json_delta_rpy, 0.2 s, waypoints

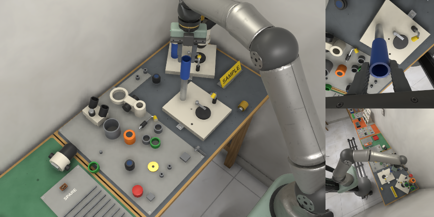R 587 -136 238, -13 16 -98, -77 -64 0, 32. Base. Camera 113 512 1118, 37 -42 -83, -74 -67 1

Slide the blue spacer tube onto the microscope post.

{"arm": {"position": {"x": 0.0, "y": 0.0, "z": -22.0}, "rotation": {"roll": 0.0, "pitch": -0.1, "yaw": 0.0}, "grip": 0.00}, "base": {"forward": 0.0, "left": 0.1, "turn_left": 0.0}}
